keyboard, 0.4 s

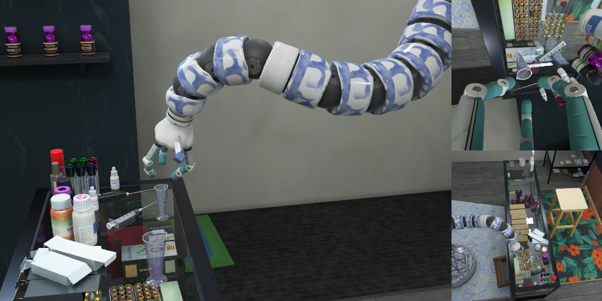R -146 438 1080, -30 91 30, -90 -37 23, 43, tips 0 -30 146, 26 15 146, -26 15 146. Camera 572, 0 34 94, 100 0 0

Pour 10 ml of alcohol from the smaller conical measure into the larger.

> a5 f17 w5 e1
